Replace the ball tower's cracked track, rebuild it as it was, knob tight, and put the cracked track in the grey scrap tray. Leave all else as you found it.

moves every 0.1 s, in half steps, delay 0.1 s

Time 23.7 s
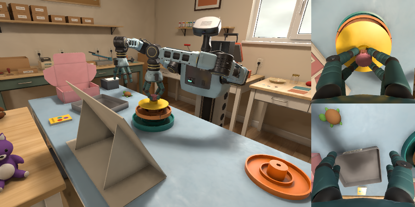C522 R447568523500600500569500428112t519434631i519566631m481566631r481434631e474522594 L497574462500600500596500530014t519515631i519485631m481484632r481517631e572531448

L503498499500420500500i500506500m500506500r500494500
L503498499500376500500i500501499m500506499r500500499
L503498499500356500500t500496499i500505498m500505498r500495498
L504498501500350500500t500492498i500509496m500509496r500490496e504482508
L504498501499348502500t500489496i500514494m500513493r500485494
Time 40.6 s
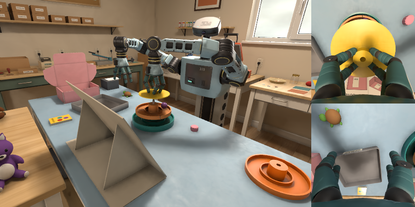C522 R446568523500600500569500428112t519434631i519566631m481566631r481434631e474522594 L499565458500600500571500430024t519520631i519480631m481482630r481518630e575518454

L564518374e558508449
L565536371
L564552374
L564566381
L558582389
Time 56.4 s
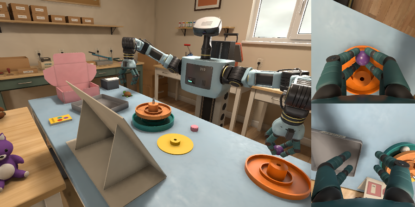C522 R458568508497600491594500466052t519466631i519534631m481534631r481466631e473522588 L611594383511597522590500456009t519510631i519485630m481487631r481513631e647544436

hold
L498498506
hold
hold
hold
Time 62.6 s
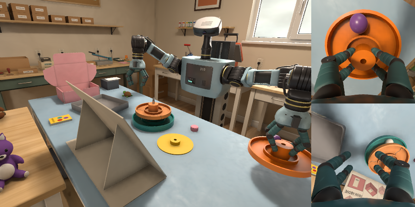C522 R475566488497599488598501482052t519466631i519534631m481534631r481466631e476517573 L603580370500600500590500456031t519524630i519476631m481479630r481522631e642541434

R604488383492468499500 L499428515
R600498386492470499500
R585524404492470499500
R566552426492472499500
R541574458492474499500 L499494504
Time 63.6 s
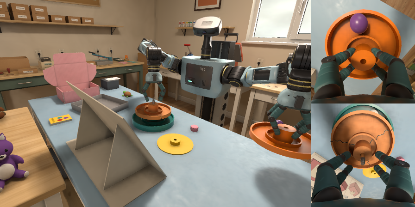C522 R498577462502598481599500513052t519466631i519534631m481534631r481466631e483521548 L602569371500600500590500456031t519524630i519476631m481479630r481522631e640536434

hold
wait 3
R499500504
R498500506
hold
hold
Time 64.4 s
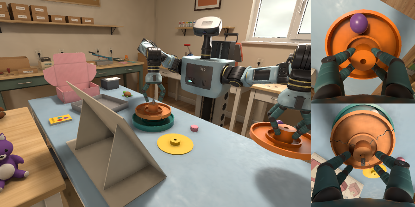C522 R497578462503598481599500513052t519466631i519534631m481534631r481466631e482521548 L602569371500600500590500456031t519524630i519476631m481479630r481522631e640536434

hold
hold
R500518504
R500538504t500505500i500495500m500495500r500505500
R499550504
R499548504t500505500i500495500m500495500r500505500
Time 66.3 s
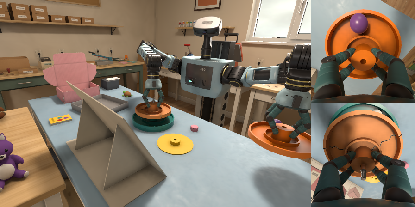C522 R497583462503598481599500513031t519477630i519525631m481524631r481475631e482522548 L600568374500600500589500455031t519524630i519477630m481479630r481522631e641536434

R497370507 L406484586500506500500
R490370515 L395484597500508500500e485482501
R470392540e507464533 L389482604502508501500e475476499
R444422569 L385482607502510501500e465470497
R423458597 L385482607502510501500e456470497
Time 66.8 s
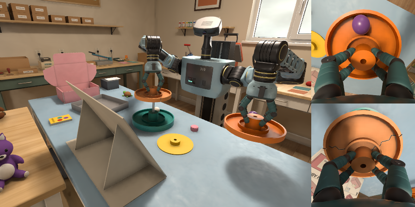C522 R496563464503598481599500513031t519477630i519525631m481524631r481475631e484517550 L583566388501600499588499452031t519524630i519477630m481479630r481522631e639534434

R409486613 L385482607501510503500e448468496
R403504624 L385482607501508503500e439466497
R400512625 L384482606501510503500e430464499
R399516627 L385484607502510501500e420462502
R399516627 L385484607502510501500e414462506
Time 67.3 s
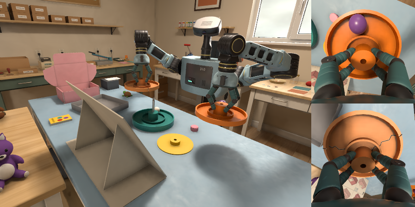C522 R479559484503598480599500513031t519477630i519525631m481523631r481475631e476517570 L561563407500600499585499447031t519524630i519477630m481479630r481522631e630528434

R399518627 L385484607502510501500e407462510
R401518627 L385484607502510501500
R402520626 L384484604501510503500
R403524622 L384484604501510503500i501524490m501521492r501477491
R418534604 L384484604501508503500
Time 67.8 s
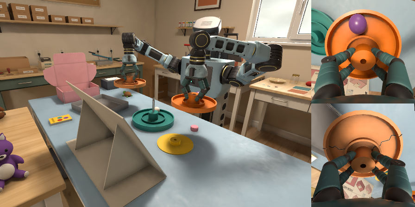C522 R459562507503598480599500514031t519477630i519525631m481523631r481475631e472525592 L538560427501600499581499441031t519524630i519477630m481479630r481522631e612521436

R436538581 L386484605502508501500
R461532552 L386484605502508501500
L387484603501508503500
L389490604501508503500i501524490m501521492r501477491
R500500504 L393500599501508503500i501524490m501521492r501478491
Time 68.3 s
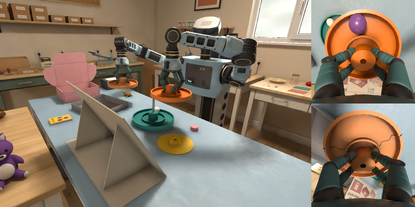C522 R447568522503598481599500514031t519477630i519525631m481523631r481475631e472532602 L515557446501600500577499437031t519524630i519477630m481479630r481522631e590517444

L410520586501508503500i501524490m501521492r501478491
L431540566i501524490m501521492r501477491
L459550542499504502500i501524490m501521492r501477491
L480552520i501524490m501521492r501477491
L495544509i501524490m501521492r501478491
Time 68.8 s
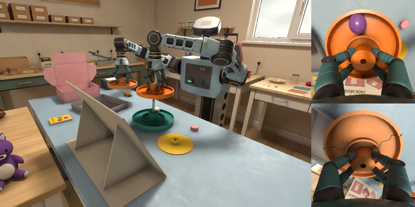C522 R446569522503598481599500513031t519477630i519525631m481523631r481475631e472533602 L498562462501600500574499433031t519524630i519477630m481479630r481522631e573520454

L501536503t499487496i501524490m501521492r501478491
L504522501i501524490m501521492r501478491
Li501524490m501521492r501478491
Li501524490m501521492r501478491
L504500501i501524490m501521492r501478491
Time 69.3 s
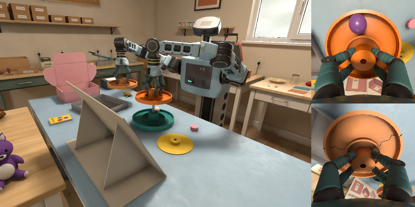C522 R446568522503598481599500513031t519477630i519525631m481523631r481475631e472533602 L497568462500600500574500433031t519524630i519477630m481479630r481522631e573521453

Li501524490m501521492r501478491
Li501524490m501521492r501478491
Li501524490m501521492r501478491
Li501524490m501521492r501478491
R504496500 L504498500i501524490m501521492r501478491
R507496498 L506498500i501524490m501521492r501478491
Li501524490m501521492r501478491
Ri501475491m501476491 Li501524490m501521492r501478491
Rt499513496i501475491m501476491 L504498500i501524490m501521492r501478491
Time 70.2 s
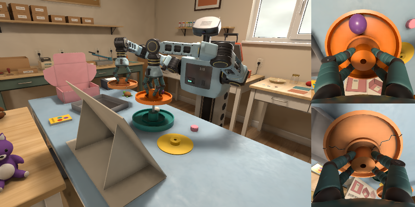C522 R447568522503598481599500513031t519477630i519525631m481523631r481475631e472532602 L497569462500600500574500433031t519524630i519477630m481479630r481522631e573521453

Ri501476491m501477491 Li501524490m501521492r501478491
Ri501476491m501477491 Li501524490m502521492r501478491
Ri501476491m501477491 Li501524490m502521493r501478491
Ri501476491m501476491 L504508500i501524490m502521493r502478491
Ri501476491m501476491r501525490 L504530500i501524490m502521492r502478491
L504552500i501524490m502521492r502478491e499514491
L504566501i502524490m502521492r502478491
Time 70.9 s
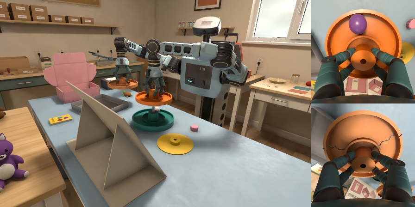C522 R447568522503598481599500513031t518477630i519525631m481523631r481475631e472532602 L497570462500600500574500433031t519524630i519477630m481479631r481522631e573522452

L504568501i502524490m502521492r502478491
L506560502i502524490m502521492r502478491
L506550502i502524490m502521492r502478491
L506540502i502524490m502521492r502478491
L506530502t500493498i501514495m501512496r501487496
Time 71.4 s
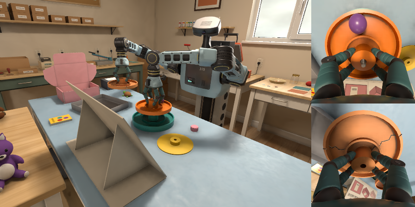C522 R447568522503598481599500513031t518477630i519525631m481524631r481475631e472532602 L497582462500600500574500433031t519524630i519477630m481479631r481522631e573525450

L504518501t500499500i500501500m500501500r500499500
Lt500502500i500498500m500498500r500502500
Lt500504500i500496500m500496500r500504500
L504500501t500507500i500493500m500491500r500509500
Lt500508500i500492500m500490500r500509500
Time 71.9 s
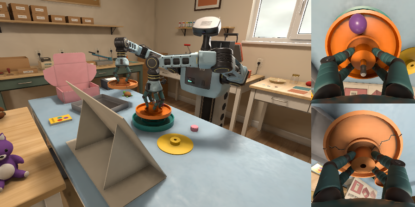C522 R447568522503598481599500513031t518477630i519525631m481524631r481475631e472533602 L497587462500600500574500433037t519527630i519474631m481476631r481525631e573527449

Lt500504501i500495501
Li500498500m500497500r500503500
hold
L504498501
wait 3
L503472499
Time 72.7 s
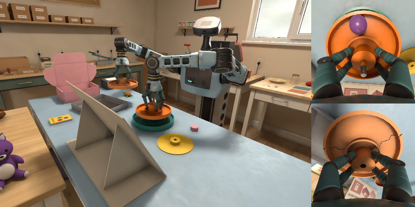C522 R447568522503598481599500513031t518477630i519525631m481524631r481475631e472532602 L497587462500600500574500433049t519533631i519468631m481467631r481533631e573527449

L503442499t500496500i500503500m500504500r500496500
L503406499t500495499i500507499m500507499r500493499
L505384498t500497500i500503500m500503500r500497500
L513386481t500494499i500509499m500509499r500491499
L524408460t499500500i500499500m500499500r500501500
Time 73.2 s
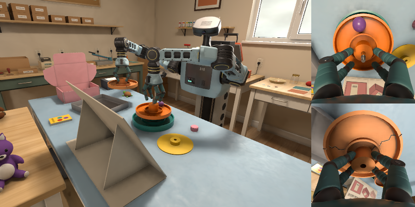C522 R447568522503598481599500513031t518477630i519525631m481524631r481475631e472532602 L497575462500600500574500433041t519529631i519472630m481472631r481528631e573523451

L540450427t500501500
L553490398i500496501
L559524381
L564544374
L563560376
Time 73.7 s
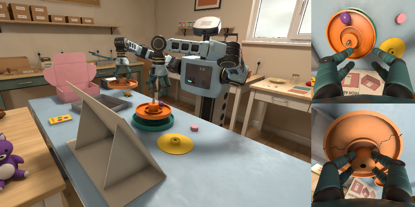C522 R447568522503598481599500513031t518477630i519525631m481524631r481475631e472532602 L505567446500600500574500433042t519529631i519471631m481471631r481529631e583522445

L562570380
L559582388
L555592393
L552600402
L547606409
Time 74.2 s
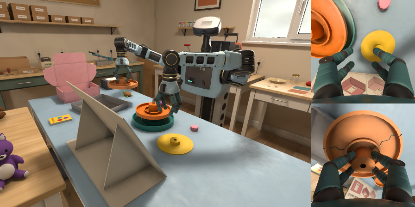C522 R447568522503598481599500513031t518477630i519525631m481524631r481475631e472533602 L515579425500600500574500433042t519529631i519471631m481471631r481529631e591528437

L537600429
L530588449e512534485
L519560471
hold
hold
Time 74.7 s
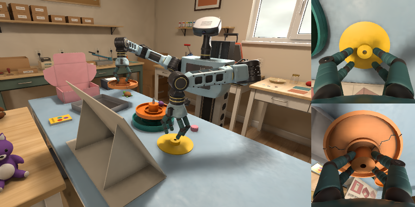C522 R447568522503598481599500513031t518477630i519525631m481524631r481475631e472533602 L522598412500600500574500433042t519529631i519471631m481471631r481529631e595536433

hold
L502500501
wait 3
L502498501
hold
L500498500
hold
hold
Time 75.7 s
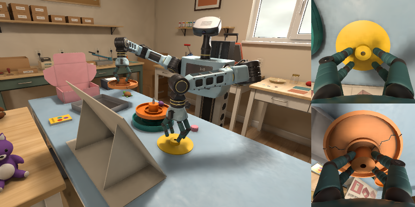C522 R447568522503598481599500513031t518477630i519525631m481524631r481475631e472532602 L522599411500600500574500433042t519529631i519471631m481471631r481529631e595536433

hold
L503514503
L503530503t500495500i500505500m500504500r500496500
L503538503
L501538503t500495500i500505500
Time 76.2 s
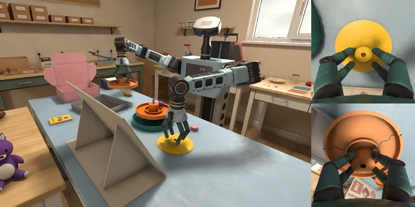C522 R447568522503598481599500513031t518477630i519525631m481524631r481475631e472532602 L522602411500600500574500433037t519526631i519473631m481472631r481528631e595537433

L502526501t500495500i500505500m500504500r500496500
L502514501t500501500i500505500m500504500r500496500
Li500505500r500496500
Li500505500m500504500r500496500
Li500505500r500496500
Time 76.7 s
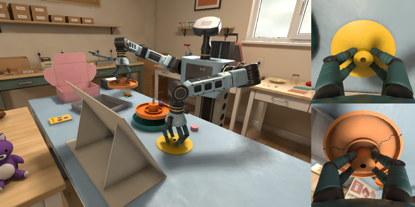C522 R447568522503598481599500513031t518477630i519525631m481524631r481475631e472532602 L522606411500600500574500433029t519524631i519479631m481478631r481522631e595539432

Li500502500m500504500r500501500
Lt500497499i500505498m500504499r500496499
Lt500492498i500512496m500511497r500488497
L504498501t500487496i500519492m500517493r500481493
L502480501500502500500m500516494r500481493
L501456503i500518492r500481493
L496420511t499496499i500511496m500508497r500487496
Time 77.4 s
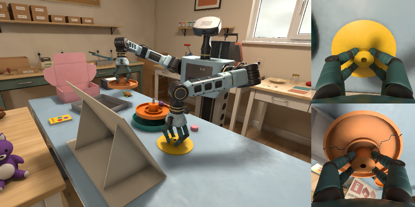C522 R447568522503598481599500513031t518477630i519525631m481524631r481475631e472533602 L522605411500600500574500433020t519520629i519483630m481483630r481520630e595538432

L492394522499502502500r500488496
L485376541500504500500t499495499i500513495m500510496r500485495
L476368557t500493498i500516494m500512496r500483494
L468372574500504500500t500492498i500517493m500514495r500481493
L460382590500504500500
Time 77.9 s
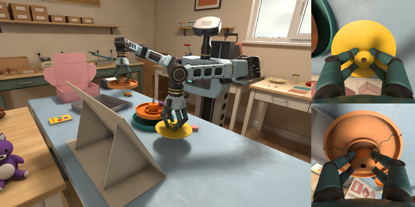C522 R447568522503598481599500513031t518477630i519525631m481524631r481475631e472532602 L520587416500600500573500432020t519520630i519484630m481483630r481520630e594531435

L453398604500504500500r500482493
L448414617
L443430624502504501500
L441442630502504501500e435468561
L439458633502504501500
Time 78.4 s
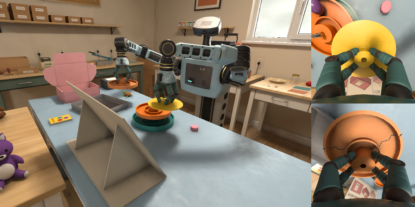C522 R447568522503598481599500513031t518477630i519525631m481524631r481475631e472532602 L510567436500600499571500430020t519520630i519484630m481484630r481520630e586523442

L440474631500504500500
L451504614
L463530589
L480548554502502501500
L492554527
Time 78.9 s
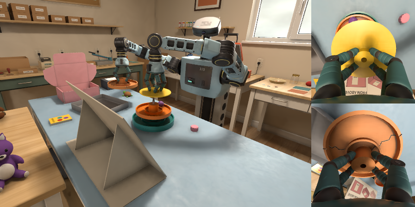C522 R447568522503598481599500513031t518477630i519525631m481524631r481475631e472533602 L498565460500600499570499428020t519520630i519484630m481484630r481520630e573520454

L498548510
L503538503
L502522501
hold
hold
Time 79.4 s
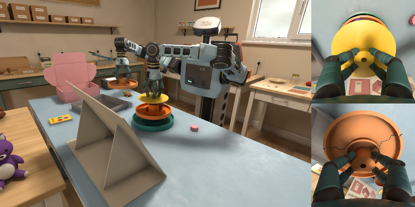C522 R447568522503598481599500513031t518477630i519525631m481524631r481475631e472533602 L497573462500600500569500428020t519520630i519484630m481484630r481520630e573522452

L504500500
L504500500
hold
L504502501
L504514501
L502526501
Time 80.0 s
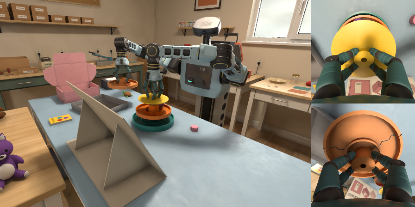C522 R447568522503598481599500513031t518477630i519525631m481524631r481475631e472533602 L497573462500600500569500428020t519520630i519484630m481484630r481520630e573523452

L503534499
L504532500t499494498i500513495m500510496r500486495
L504526501t500498500i500504499m500503499r500495499
Lt500501500i500499500m500499500r500501500
Lt500503500i500496500m500497500r500503500
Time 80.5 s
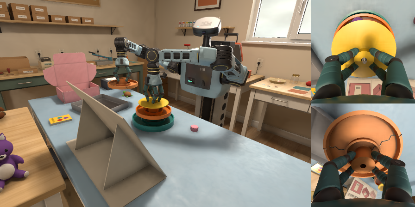C522 R447568522503598481599500513031t518477630i519525631m481524631r481475631e472533602 L497579462500600500569500428021t519521630i519483630m481483630r481521631e573525451

Lt500505500i500495500m500495500r500504500
Lt499506500i500490500m500491501r500505500
Lt499506501i500492501m500492501r500505500
Lt499502501r500503500
hold
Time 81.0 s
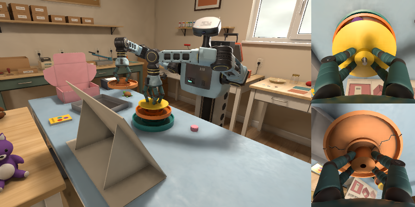C522 R447568522503598481599500513031t518477630i519525631m481524631r481475631e472533602 L497580462500600500569500428036t519527630i519475631m481475630r481526631e573525451

Lt500499500
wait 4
L504500500
hold
hold
hold
L503470499i500501500
L505440498t500496499i500507498m500506499r500494499
L512412496t500491498i500514496m500513497r500487497
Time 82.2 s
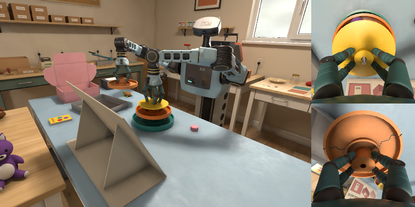C522 R447568522503598481599500513031t518477630i519525631m481524631r481475631e472533602 L497577462500600500569500428036t518527631i519474631m481474631r481527631e573524451

L529404490t500498500i500501500m500502500r500498500
L562428478t500497500i500505500m500505500r500495500
L595462463t500503501i500494502m500495502r500505502
L620502453
L635528446
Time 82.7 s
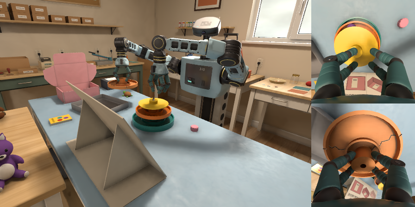C522 R447568522503598481599500513031t518477630i519525631m481524631r481475631e472533602 L506565459499600500569500428028t518523630i519479630m481479631r481522631e580519449

L640546446r500502500
L639560447
L631578453e623534452
L619596455501500498500
L609612460
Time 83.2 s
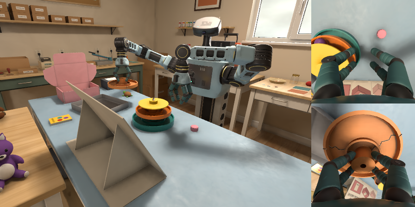C522 R447568522503598481599500513031t518477630i519525631m481524631r481475631e472533602 L533577447499600500569500428032t518524631i519476631m481476631r481525631e610523435

L599618464
L581612473
L558596481
L536564490
hold
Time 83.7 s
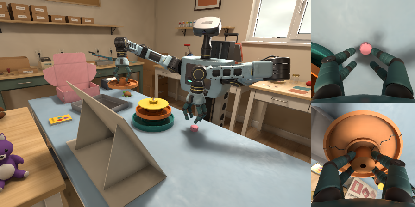C522 R447568522503598481599500513031t518477630i519525631m481524631r481475631e472533602 L547596442499600500569500428032t518524631i519476631m481476631r481525631e622532431

hold
L504504501
hold
hold
hold
hold
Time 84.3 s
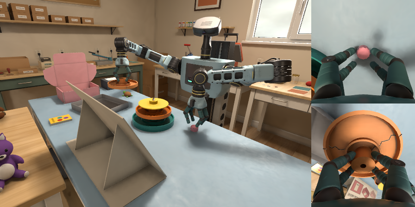C522 R447568522503598481599500513031t518477630i519525631m481524631r481475631e472533602 L549599442500600500569500428032t518524631i519476631m481476631r481525631e624534431

hold
L499500502
Rt500512497m500476490
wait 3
L503516499
L503534499t500496500i500505500m500505500r500495500
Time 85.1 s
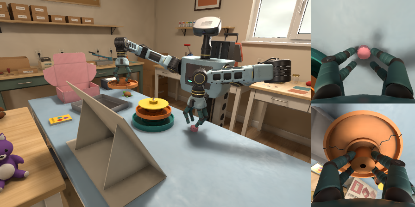C522 R447568522503598481599500513031t519477631i519525631m481523631r481475631e472533602 L548599442500600500569500428032t518524631i519476631m481476631r481525631e624534431

L503544499
L503542499t500496500i500505500m500505500r500495500
L504530501t500496500i500505500m500505500r500495500
Lt500496500i500505500m500505500r500495500
Lt500496500i500505500m500505500r500495500
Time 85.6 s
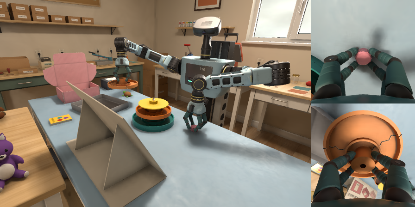C522 R447568522503598481599500513031t519477631i519525631m481523631r481475631e472533602 L548606442500600500569500428022t518520631i519481631m481481631r481519631e623536430

Lt500496500i500505500m500505500r500495500
L502500501t500496500i500505500m500505500r500495500
Lt500501500i500501500m500501500r500499500
Lt500498499i500506498m500506498r500494498
Lt500494497i500511495m500510495r500490495
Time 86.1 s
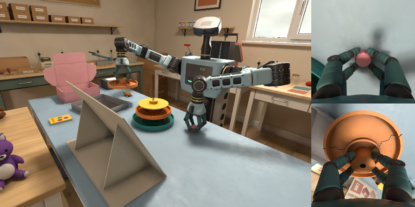C522 R447568522503598481599500513031t519477631i519525631m481523631r481475631e472533602 L549607442500600500569500428014t518516631i519485632m481486632r481515632e623536430

L502496501t500491497i500513494m500513494r500487494
L502478501500498500500
L499452502500496500500t500494498m500510496e500478506
L485420507500494500500
L469394514500492500500
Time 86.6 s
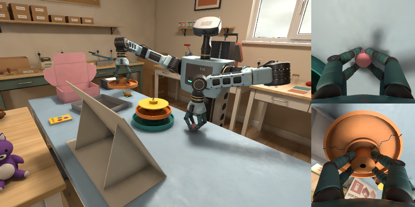C522 R447568522503598481599500513031t519477631i519525631m481523631r481475631e472533602 L549604442500600500570500429009t519513630i519487630m481489630r481513630e623536430

L447380523500490500500
L429374531500490500500
L413378538500490500500
L403384543500490500500
L390400549500488500500
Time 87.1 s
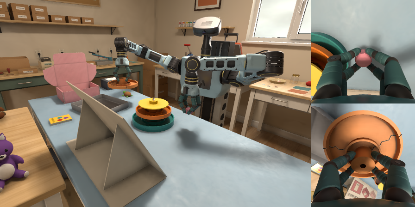C522 R447568522503598481599500513031t519477631i519525631m481523631r481474631e472533602 L538583445500600500574500433009t519513630i519488630m481490630r481513630e614526433

L378418553499488502500e375454556
L368436557499488502500
L362450560499490502500
L367468559499490502500
L380486553499490502500
